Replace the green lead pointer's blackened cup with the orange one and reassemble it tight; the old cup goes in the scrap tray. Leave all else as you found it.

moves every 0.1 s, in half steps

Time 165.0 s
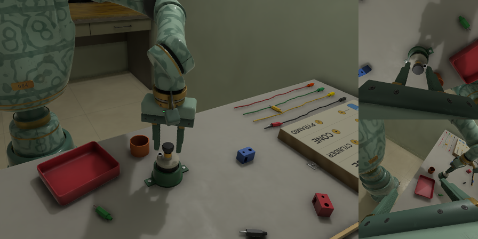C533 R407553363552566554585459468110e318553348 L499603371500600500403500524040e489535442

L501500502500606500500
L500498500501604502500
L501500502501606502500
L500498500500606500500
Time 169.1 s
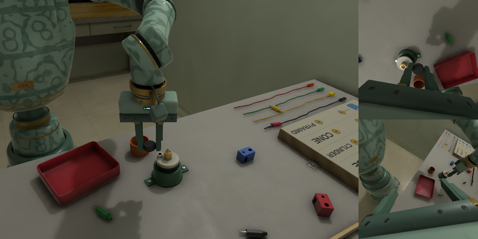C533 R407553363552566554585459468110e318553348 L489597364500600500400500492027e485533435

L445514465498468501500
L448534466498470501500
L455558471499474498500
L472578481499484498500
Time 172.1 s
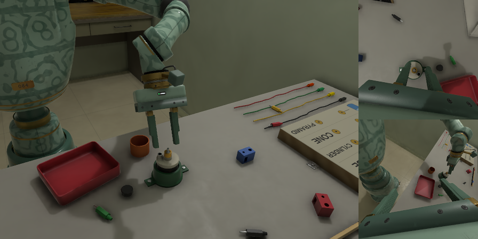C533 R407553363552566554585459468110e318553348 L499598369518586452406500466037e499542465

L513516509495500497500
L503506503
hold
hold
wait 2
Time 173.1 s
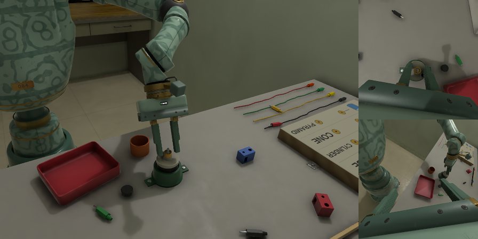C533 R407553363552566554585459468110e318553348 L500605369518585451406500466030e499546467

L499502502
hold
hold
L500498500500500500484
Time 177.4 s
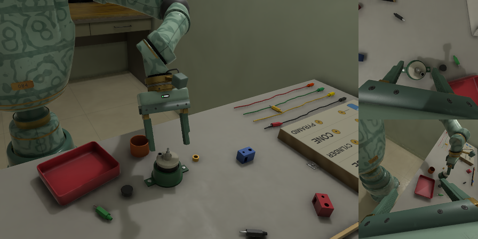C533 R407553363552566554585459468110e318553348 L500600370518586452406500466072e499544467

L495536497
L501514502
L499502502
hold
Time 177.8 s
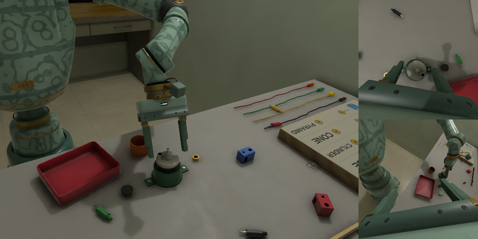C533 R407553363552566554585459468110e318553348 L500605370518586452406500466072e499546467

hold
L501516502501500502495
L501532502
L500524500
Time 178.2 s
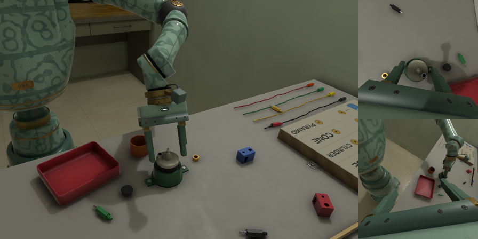C533 R407553363552566554585459468110e318553348 L500608370517586452406500466067e498548467

hold
L500500500
L500500500500500500483
hold
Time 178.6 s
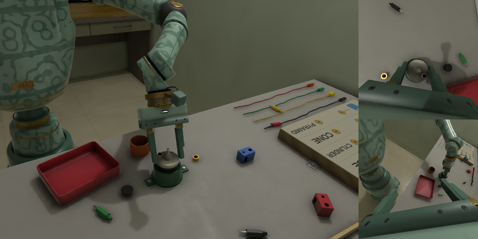C533 R407553363552566554585459468110e318553348 L500610370517586452406500466054e498549466

hold
hold
L499480502500500500495
L499460502
L500448500e509470502
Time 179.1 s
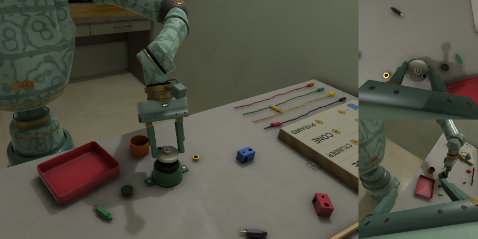C533 R407553363552566554585459468110e318553348 L500604370517586452406500466054e498547467

L502444506e510466508
L509454533500494500500
L516466562500488500500
L522488583500486500500
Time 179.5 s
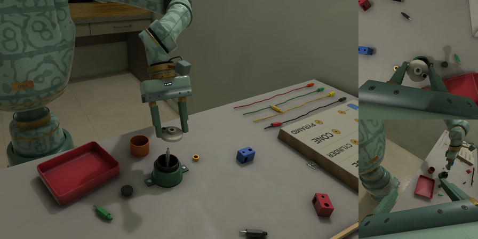C533 R407553363552566554585459468110e318553348 L502595379520586453408500461054e501541474

L525508593500484500500
L523536585500484500500
L519558570500486500500
L511578541
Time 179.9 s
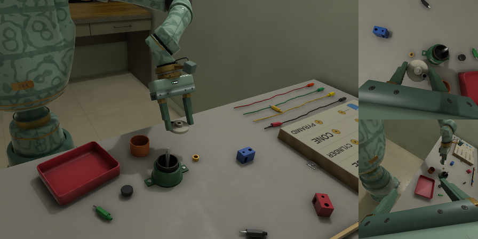C533 R407553363552566554585459468110e318553348 L507605396525586455413500451054e502541489

L504590515500498500500
L499578504
L498556501
L498536501
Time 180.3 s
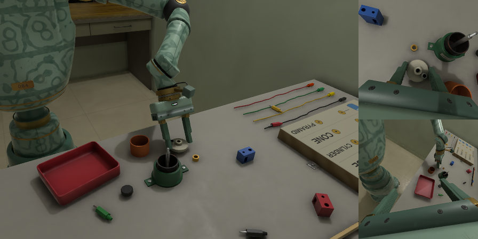C533 R407553363552566554585459468110e318553348 L507620397525586455413500451054e500548489

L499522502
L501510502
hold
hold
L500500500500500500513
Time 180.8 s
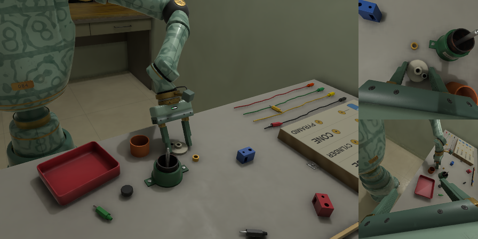C533 R407553363552566554585459468110e318553348 L507622397525586455413500451054e500550488

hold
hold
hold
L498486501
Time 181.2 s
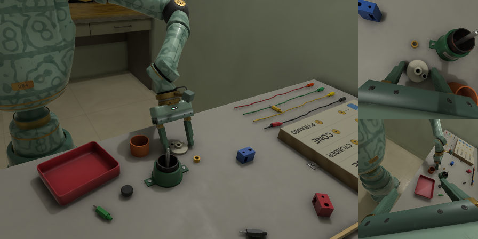C533 R407553363552566554585459468110e318553348 L507623397525586455413500451067e500550488

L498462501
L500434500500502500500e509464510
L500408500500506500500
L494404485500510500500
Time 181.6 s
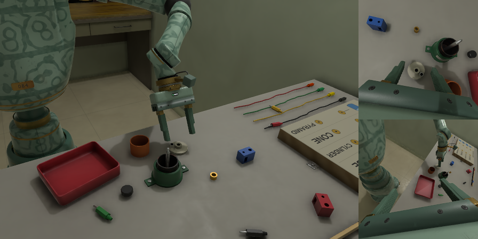C533 R407553363552566554585459468110e318553348 L507612397524586455412500452067e502543491

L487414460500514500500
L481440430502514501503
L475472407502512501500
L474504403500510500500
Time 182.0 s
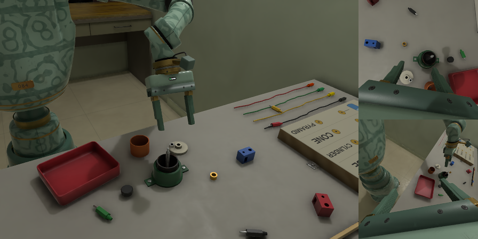C533 R407553363552566554585459468110e318553348 L503596382519586453408500462070e502540479

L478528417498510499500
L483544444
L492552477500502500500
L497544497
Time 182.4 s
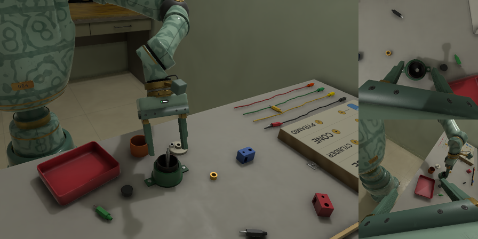C533 R407553363552566554585459468110e318553348 L500605370517586452406500466070e499546467

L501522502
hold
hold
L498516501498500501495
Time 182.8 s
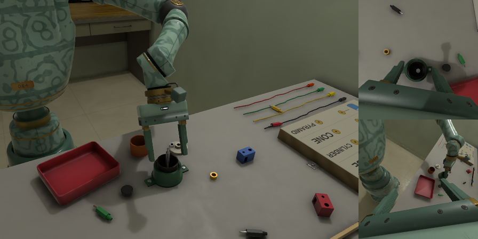C533 R407553363552566554585459468110e318553348 L500607370517586452406500466070e498547466

L498532501
L500526500499500498500
L500508500
L499502502500500500500
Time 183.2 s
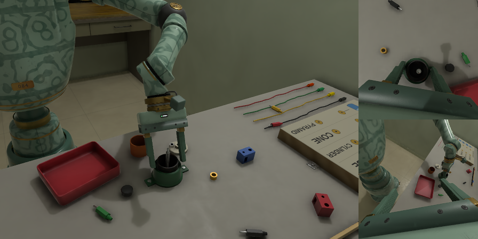C533 R407553363552566554585459468110e318553348 L500612369517586452406500466065e497550466

hold
hold
L500498500500500500483
hold
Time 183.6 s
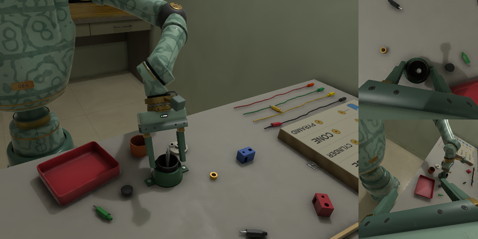C533 R407553363552566554585459468110e318553348 L500613370517586452406500466065e497550466

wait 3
L500500500500500500496
hold
L499498502
hold
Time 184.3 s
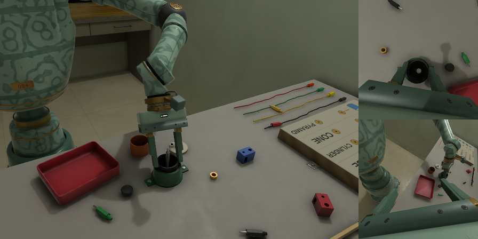C533 R407553363552566554585459468110e318553348 L500612370517586452406500466051e497550466

hold
L500476500
L500454500
L500438500e509464504
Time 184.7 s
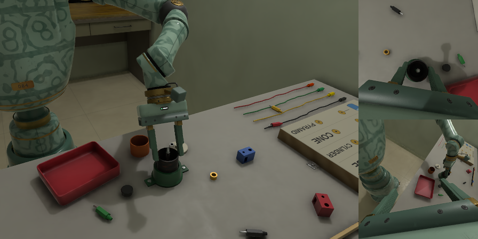C533 R407553363552566554585459468110e318553348 L500607370517586452406500466051e498547467

L499432502
L501428502
L494432500
L464448497500508500500
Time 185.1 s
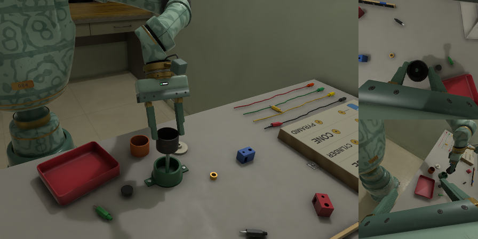C533 R407553363552566554585459468110e318553348 L498591370517586451406500467051e500540467

L433472497500516500500
L410492495500518500500
L398508496500520500500
L396514497500522500500
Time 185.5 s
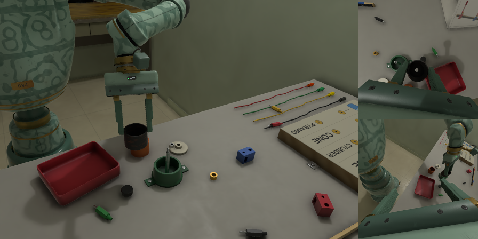C533 R407553363552566554585459468110e318553348 L478590369510586450402500481051e499539464

L395514495500524500500
L395514495500522500500
L398518496501522502500
L404530497501520502500
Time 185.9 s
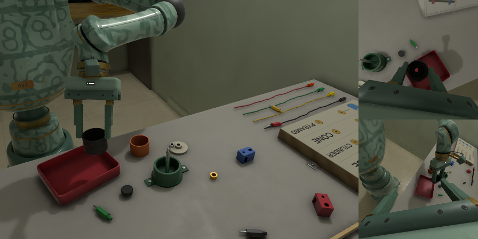C533 R407553363552566554585459468110e318553348 L458594368502586449400500497051e496543456

L420544496500518500500e479524466
L448550499498512501500e484526479
L478546502
L494528502500502500500
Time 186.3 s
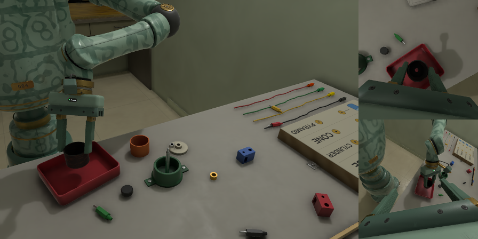C533 R407553363552566554585459468110e318553348 L446605367497586449400500505051e492548451

hold
hold
hold
L500512500
L498526501
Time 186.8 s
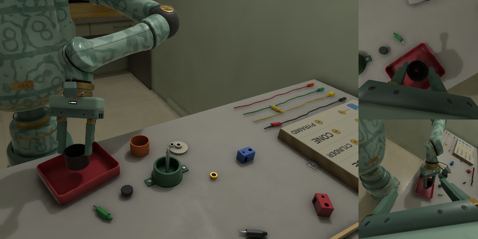C533 R407553363552566554585459468110e318553348 L446606367497586449400500506051e492550451

L496532501
L496530501
L498526501
L501520502
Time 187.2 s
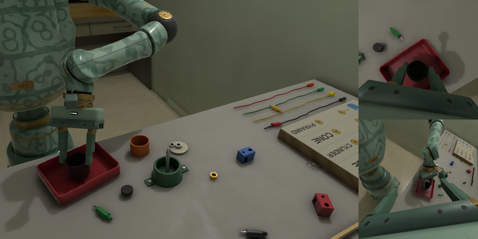C533 R407553363552566554585459468110e318553348 L445612367497586449400500506051e490553451

L501512502
hold
hold
L499502502500500500514
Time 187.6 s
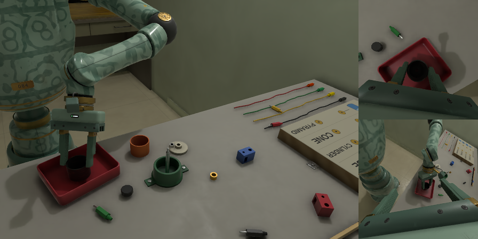C533 R407553363552566554585459468110e318553348 L445614367497586449400500506051e490554451

hold
hold
hold
L500486500
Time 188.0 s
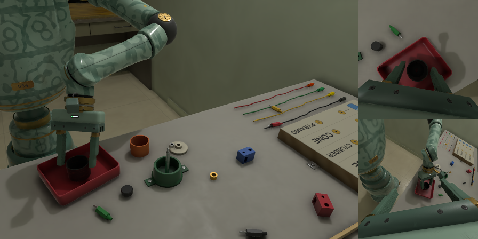C533 R407553363552566554585459468110e318553348 L445614367497586449400500506065e490555452

L500466500
L505440503500498500500
L513418509500496500500
L531420523500492500500
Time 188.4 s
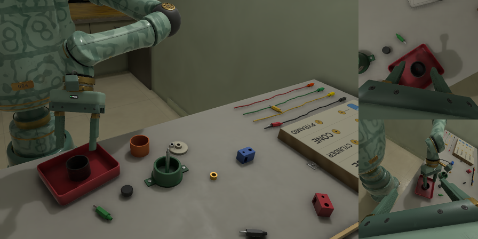C533 R407553363552566554585459468110e318553348 L447600369498586448400500504065e493548452

L556444541502486499500
L577466554502482501503
L584488560501480502500
L587498562500480500500e525482585
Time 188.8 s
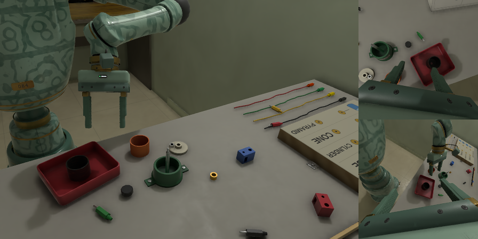C533 R407553363552566554585459468110e318553348 L464594381505586449401499490068e499542467

L585504562502480499500
L575522555502478499500
L559552544502478499500
L538566527502482499503
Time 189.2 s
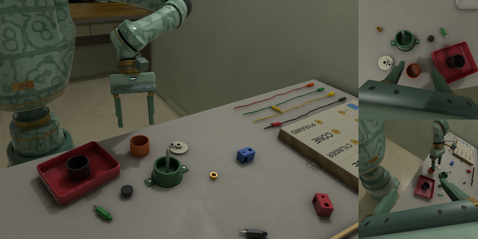C533 R407553363552566554585459468110e318553348 L478600391512587451403499476068e502542482

L516562512500488500500
L503542503499494498500
L498516501
L498502501500498500500
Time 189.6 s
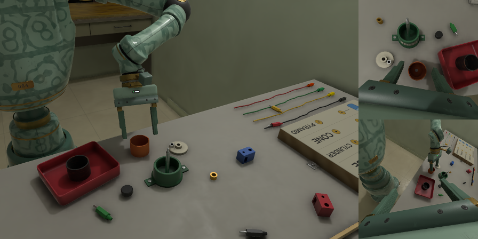C533 R407553363552566554585459468110e318553348 L480610392515587452405500470071e501546482

hold
hold
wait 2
L496520501500500500494
L494538502
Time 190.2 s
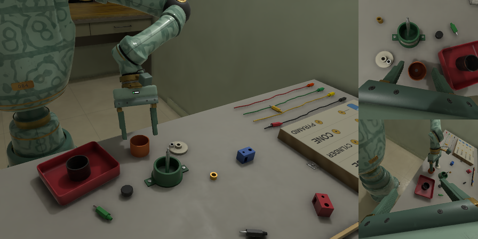C533 R407553363552566554585459468110e318553348 L480611392515587452405500470065e501547482

L497530503
hold
hold
L500500500500500500483
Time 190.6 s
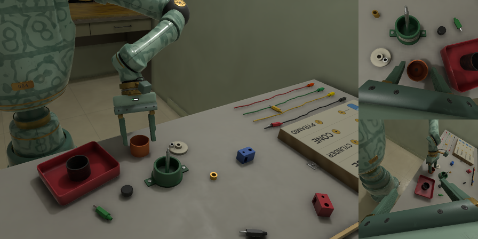C533 R407553363552566554585459468110e318553348 L479615392515587452405500470065e500549482

hold
hold
hold
L500478500500500500496
L500454500
